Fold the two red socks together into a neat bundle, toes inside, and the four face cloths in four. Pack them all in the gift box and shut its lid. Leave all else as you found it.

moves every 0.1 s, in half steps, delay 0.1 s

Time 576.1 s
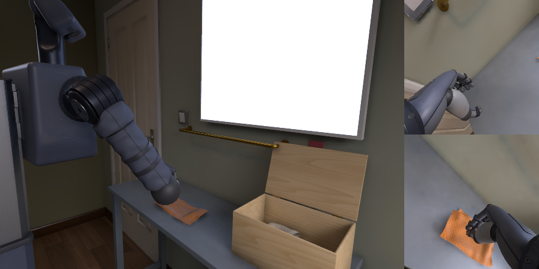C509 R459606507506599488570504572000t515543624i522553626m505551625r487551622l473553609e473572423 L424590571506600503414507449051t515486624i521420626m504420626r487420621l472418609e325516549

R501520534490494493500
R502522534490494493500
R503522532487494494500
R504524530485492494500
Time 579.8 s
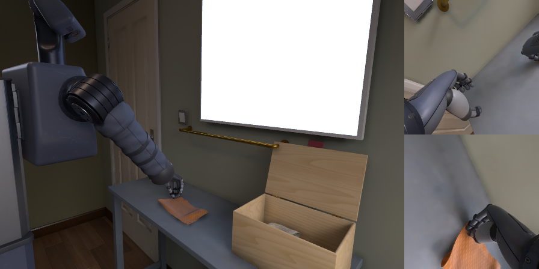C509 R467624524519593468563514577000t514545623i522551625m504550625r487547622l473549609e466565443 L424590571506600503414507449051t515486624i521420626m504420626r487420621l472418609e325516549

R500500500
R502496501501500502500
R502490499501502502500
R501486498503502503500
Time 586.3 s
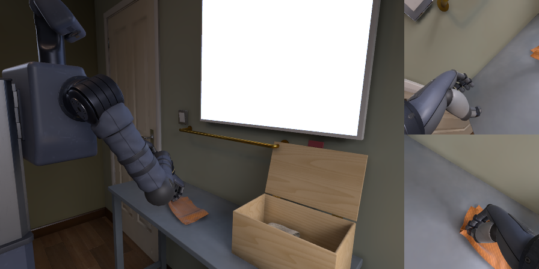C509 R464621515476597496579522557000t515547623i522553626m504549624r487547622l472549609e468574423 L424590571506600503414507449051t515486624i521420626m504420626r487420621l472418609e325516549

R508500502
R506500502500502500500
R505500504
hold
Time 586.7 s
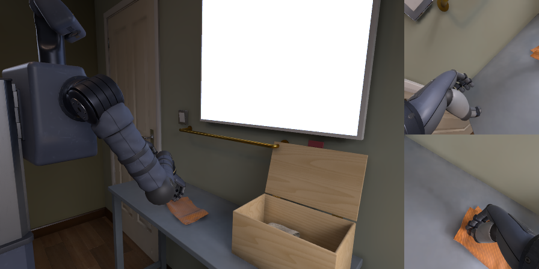C509 R466621516476597496579522557000t515547623i522553626m504549624r487547622l472549609e469574423 L424590571506600503414506449051t515486624i521420626m504420626r487420621l472418609e325516549

hold
Rt502510496r500504500l500504500
hold
hold
Rt501506498i498492497m500499500
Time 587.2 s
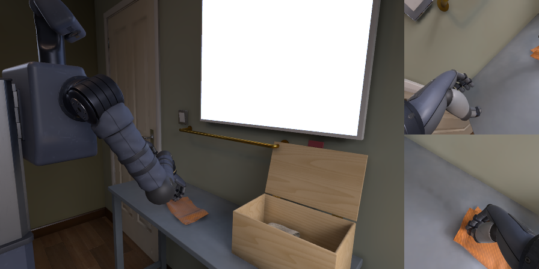C509 R466621516476597496579522557000t515547623i522553626m504549624r487550622l473552609e469574424 L424590571506600503414507449051t515486624i521420626m504420626r487420621l472418609e325516549

Rt500499500i499496499m500501501
Ri500497499
Rt500499500
hold
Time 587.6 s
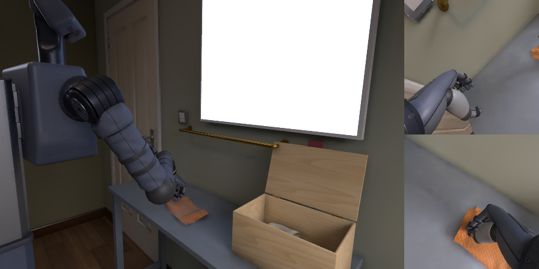C509 R466621516476597496579522557000t514544623i522552626m504550625r487551622l472553609e469574424 L424590571506600503414507449051t515486624i521420626m504420626r487420621l472418609e325516549

Rt500500499i500499499
hold
Rt500502499
Rt501504499
R501496498t501504499
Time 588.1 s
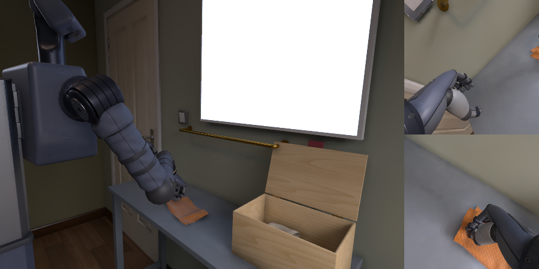C509 R466621516476597496579522557000t514542623i522549625m504550625r487551622l472553609e469574424 L424590571506600503414507449051t515486624i521420626m504420626r487420621l472418609e325516549

R501492498m500499500 L501500498499502502500l500501500
R499490498501500498500 L503500497
R500488500t500503499e508496500 L505500497501502502500t500499500i500501500m500501500r500501500
R501488498501502498500i500501500 L506500495501502502500
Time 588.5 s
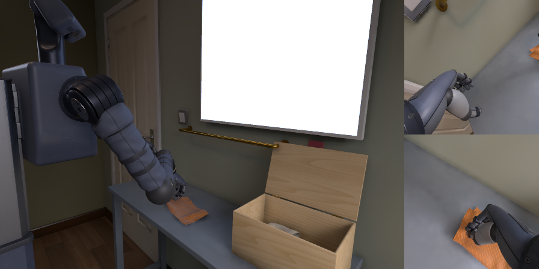C509 R466619516477597496580521557000t514542623i522549625m504550625r487551622l472553609e469573423 L424590571504600503414505450051t515486624i521420626m504420626r487420621l472418609e326516549

R502486499502502499500 L506500493499504504500m500502500l500501500
R501486496502502499500t500502498 L509500492499506504500t500496500i500502500r500501500
R502484494501502498500i501502500 L511500493501506502500t501491499i500505499m500503499r500502500l500502500
R504484495501502498500 L513500491501506502500t500497500i500502500
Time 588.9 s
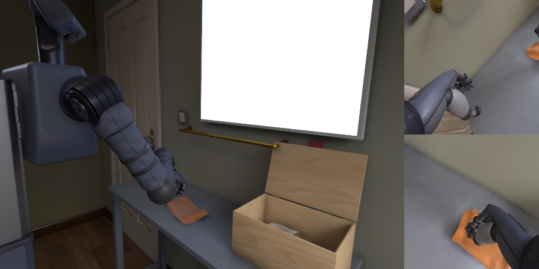C509 R466617516478597498581520556000t513542623i522549625m504550625r487551622l472553609e470573423 L426590570502600503412503453047t515484624i521422626m504422626r487421621l472419609e327515550

R503484497503504497500 L514502489501508504500t500492499i500505499m500504499r500503500l500503500
R504484495 L515502486501512504500t500499500i500501500m500501500
R504484493501504498500 L517502484503512503500t500501500r500501500
R509484490501508496500t500502500i501504501l500501500 L519502485503512503500t500501500r500502500l500502500
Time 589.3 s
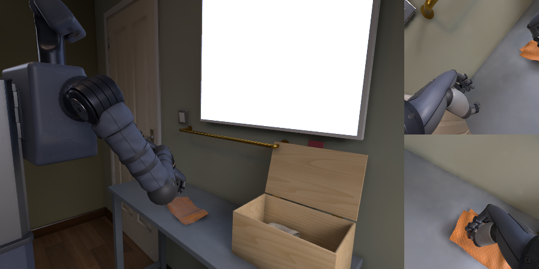C509 R467613515479598499582518554000t513541622i522549625m504549625r487551622l472553609e471573422 L429590567500600504409501459037t515477624i521426625m504425625r487424621l472422609e331515550

R512482487501510496500t500499500i501507502m500502500r500502500l500502500 L520504483503514503500t500494499i500503500m500501500r500504500l500504500
R518482480503512497500t500494501i501510502m500507500r500506500l500506501 L522502483503516503500t500500501i500500501m500500501
R522482475503516497500i501511502m500505500r500504500l500504501 L524502482504518501500t500494499i500503500m500502500r500505500l501504500
R526484470502518494500t500492501i500510501m500508500r500507500l500507500 L528504477504520501500t500500501i500503500m500504500l501503500
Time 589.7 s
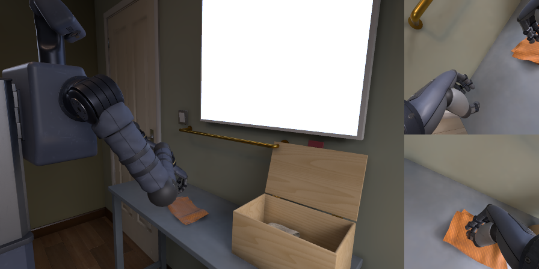C509 R471609510483598504588514545002t513537623i523554627m504554625r487555622l472557610e471574419 L434591563498600507404500472035t515476624i521427626m504425625r487428621l472426609e336515551

R528482469502520494500t501498500i499505499m500502500r500502500l500503500 L533506472506526502500t500498500i500505500m500505500r500503500l500503500
R532482468501520496500t501495500i499509500m500506500r500506500l500506500e513498479 L538508470508530500500t500498501i500505500m500505500r500504500l500504500e539494503
R533486466501520496500t501499500i499503498m500502500r500502500l500502500e513498479 L543508469508534500500t500497500i500505500m500505500r500504500l500504500
R533490466501522496500t500495501i500506499m500506500r500506500l500505500e508500479 L545510467506536500500t500496500i500505500m500505500r500505500l500505500
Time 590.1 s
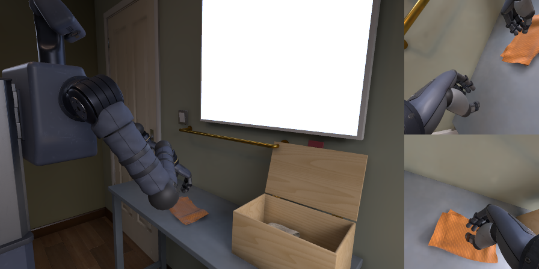C509 R477605504487599507594510533013t514533624i522561627m504559625r487560622l472562609e473574415 L441593558499599512400500490027t515474624i521432625m504431625r487432621l472430609e342515552

R532492468499520496500t500499501i500500499m500502500r500502500l500501500 L546510465506534500500t500496500i500505500m500505500r500504500l500504500
R529494473499518496500t500496500i500504499m500505500r500505500l500505500 L544510465508532500500t500496500i500505500m500505500r500504500l500504500
R526498474501518496500t501500500i499500499m500501500r500501500l500501500 L541512466508532500500t499500500i500501500m500501500r500504500l500505500
R524500476501516496500t501496500i499504500m500505500r500504500l500505500 L541514468506530500500t500494498i500504499m500502499r500504500
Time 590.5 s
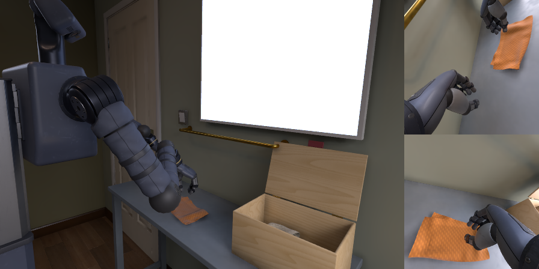C509 R485604497491599510598507517020t514529624i521565625m504564625r487565622l472567609e474574410 L452595549503598518402499520016t515469624i521439625m504437625r487438621l472436609e355515551

R521500477499514496500t501499500i500501500m500502500r500501500l500501500 L543514467507530498500t500496500i500504500m500504500r500503500l500503500
R523500480499514498500t500496500i500504500m500504500r500504500l500504500 L546516465509530498500i500505500r500503500l500503500
R523500480501514498500t500499500i500501500m500501500r500501500l500501500 L545518467508528500500t500498501m500504500r500503500l500503500
R523502480499514498500t500496500i500504500m500504500r500504500l500504500 L543518469508526500500t500496500i500505500m500505500r500505500l500505500
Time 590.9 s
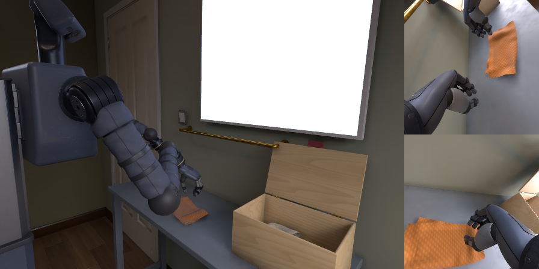C509 R489604493494599510600505507026t515527624i521567625m504567625r487567622l472570609e474574408 L461598543508597522408498539009t515465624i521443625m504441625r487442621l472440609e363517550

R522502482499514498500t500499500i500501500m500501500r500501500l500501500 L541518468508526500500t500495500i500505500m500505500r500505500l500505500
R522502483499514496500t500496500i500504500m500504500r500504500l500504500 L536520471506524500500t500495500i500505500m500505500r500505500l501505500e542516483
R520504483499512498500t500499500i500501500m500501500r500501500l500501500 L533518474504520499500t500496500i500504500m500505500
R519504485501512498500t500496500i500504500m500503500r500504500l500504500 L530518477504516499500t500498499i500502499m500501499
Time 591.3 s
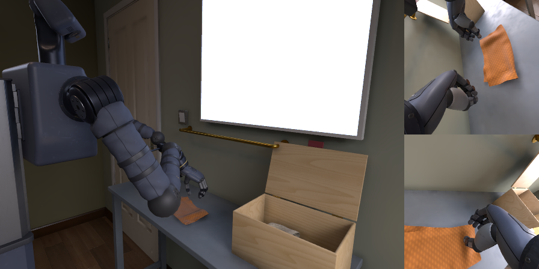C509 R495604489498599510600503497031t515524624i521570625m504571625r487571622l472573609e474575406 L470603537512596526417495555000t515460625i521448626m504446625r487448622l472446609e373521546

R519504485501512498500t500498500i500501500m500501500r500501500l500501500 L527518479504514499500t500492497i500506498m500502499l500501500
R519506487499510498500t500496500i500503500m500503500r500503500l500503500 L524518482502514499500t501485494i499509496m500504498
R516506488499510498500t500499500i500501500m500501500r500501500l500501500e506496495 L519520485502512501500t500494499i500504499m500501500
R516506488498510499500t500497500i500503500m500503500r500503500l500503500 L517518486502510501500t501497500
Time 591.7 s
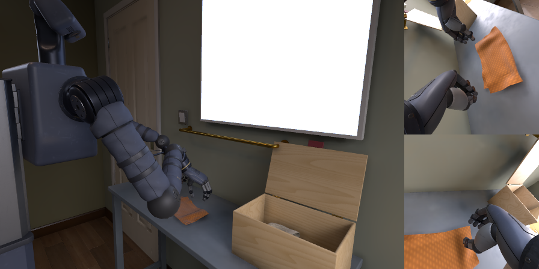C509 R499605486500599510599501488037t515521624i521573625m504573625r487573622l472575610e474575405 L476607532515595526424494564000t515457623i521449625m504449624r487449622l473447609e380526542

R516508488498510499500t500499500i500501500m500501500r500501500l500501500 L517516486502508499500i500503499
R514508489500508500500t500497500i500502500m500502500r500503500l500503500 L514518489502506499500t501497499
R513508491500508500500t501499500r500501500l501501500 L512518489500506500500
R513508491499508498500t501498500i500502500m500502500r500502500l501502500 L511516493500506500500
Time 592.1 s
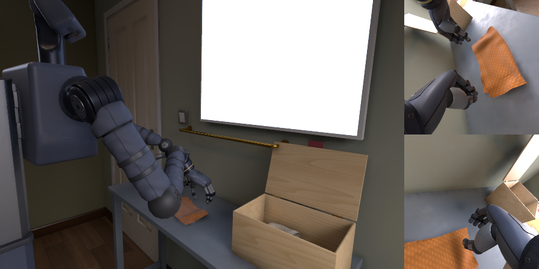C509 R502607483501600509598501481041t514519624i521575625m504575625r487576622l472578610e475574404 L479611530517595527428493569000t515458624i522448626m504449625r487449622l473447609e384530539

R511508493499506498500i500501500 L511514493i499504499
R510508495500504500500t500498500i500501500l500501500 L506514493500502500500
R510506495500504500500i500501500m500501500r500501500 L506512495502502501500i499503499
R506504495500504500500 L505508497
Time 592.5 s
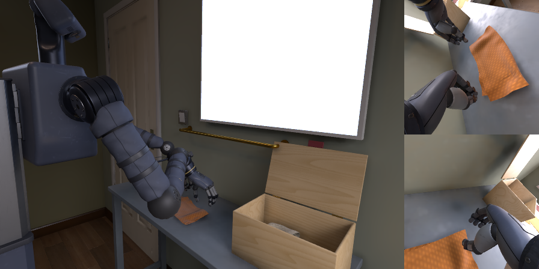C509 R505609482502600509597500477044t515517624i521576625m504577625r487577622l473579610e475575403 L481614528517595526429493571000t515458624i521448626m504449625r487449622l473447609e386533536

L501502498500502500500i500503499m500501500
hold
hold
R499500502 L500500500
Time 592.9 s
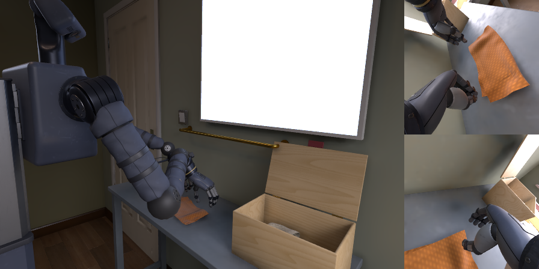C509 R505609481502600509597500475046t515516624i521577625m504577625r487578622l473579610e475575403 L482615528517595527430493571000t515458624i521448626m504449625r487449622l473447609e387534535

R502504501 L502502501
R502506499498498499500 L502504501
R504508499 L500506500
R504510499 L501508498
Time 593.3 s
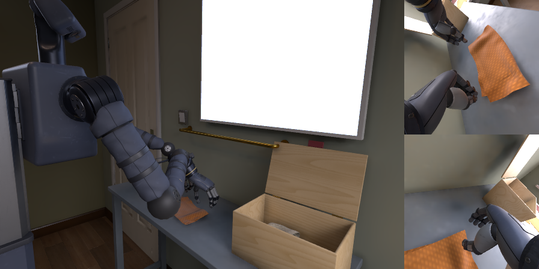C509 R506610481502600508597500476046t515516624i521577625m504577625r487578622l473579610e475575403 L482615528517595527430493571000t515458624i521448626m504449625r487449622l473447609e387534535

R504514499 L501508498
R504516499499498498500 L502508501
R504514499 L502508501
R504516499498500499500 L501510498
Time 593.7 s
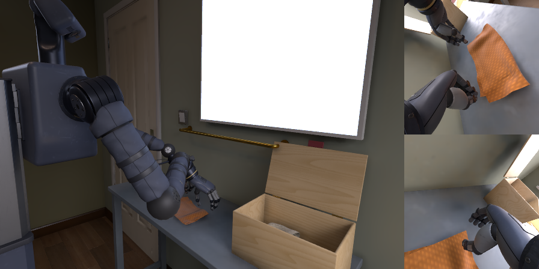C509 R507613481503600507597499477046t515516624i521577625m504577625r487578622l473579610e475575403 L482617528517595527430493571000t515458624i521448626m504449625r487449622l473447609e387536534

R502518499498500499500 L501510498
R500516500 L502510499
R500516500498500499500 L502510499
R502516499 L500510500
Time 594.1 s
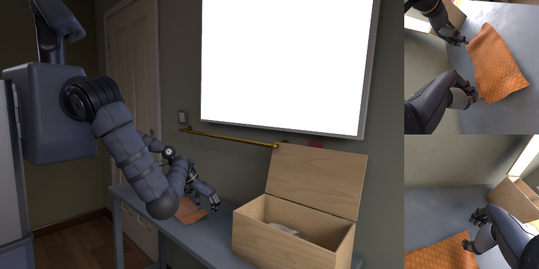C509 R507617481503600506597498477046t515516624i521577625m504577625r487578622l473579610e474575403 L483620527517595526430493571000t515458624i521448626m504449625r487449622l473447609e388537532

R502516501499500498500 L500510500
R500516500 L502508499
R500514500498500499500 L502508499
R500512500 L500508500
